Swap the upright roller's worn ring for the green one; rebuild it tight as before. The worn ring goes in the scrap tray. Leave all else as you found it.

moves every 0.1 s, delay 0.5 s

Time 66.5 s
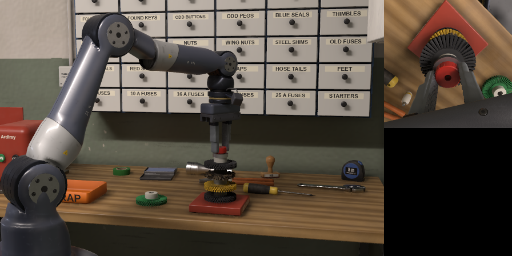C507 R520558599500600500437500422031e454484549

R501499500501439500500
R501499501501439500500
R501499501501440501500
R501499501501439501500
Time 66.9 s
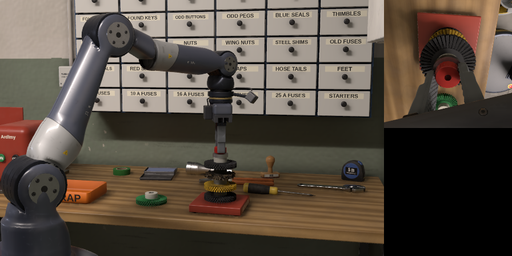C507 R520558599500600500510500400031e454484549

R501499501501439501500
R500499501501441501500
R500499501501440501500
R500499501501440501500
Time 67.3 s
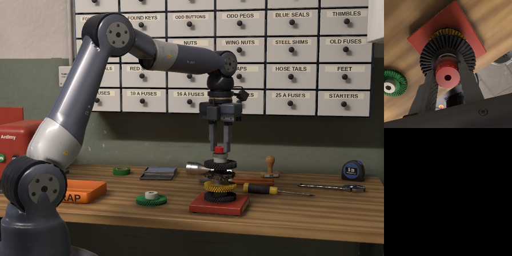C507 R521558599500600499589499455031e454484549

R500499500501440500500
R500499500500440500500
R500499500500439500500
R500499500501447500500
